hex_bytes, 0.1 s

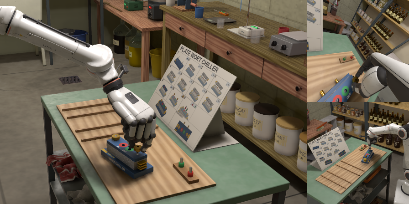R -31 696 1256, -1 100 0, 85 1 -53, 10, tips 22 45 176, 22 88 178, 9 63 90, -14 60 80, -31 60 72. Base. Camera 806, 1 40 92, 100 -3 0

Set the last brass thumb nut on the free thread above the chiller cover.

8037FB819800800800FFF800800800800800800800800800800800800800800800800800800
